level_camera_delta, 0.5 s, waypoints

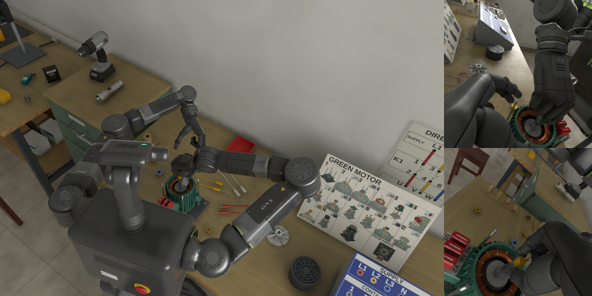R -100 1021 743, -6 100 5, -81 -7 59, 0, tips 15 38 123, 16 60 125, 6 45 62, -10 43 56, -22 42 51. L -84 965 833, -40 58 -71, -87 0 49, 73, tips 15 -3 124, 24 -90 126, 6 -91 126, -10 -41 66, -22 -39 59. Base. Camera 1225, 4 75 66, 100 -5 0

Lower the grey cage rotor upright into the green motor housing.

R500497500500500500500t506539476i511453467m500500500r500499499l500500500 L500500500500500500499t500500500i500499500m500500500r500500500l500500500
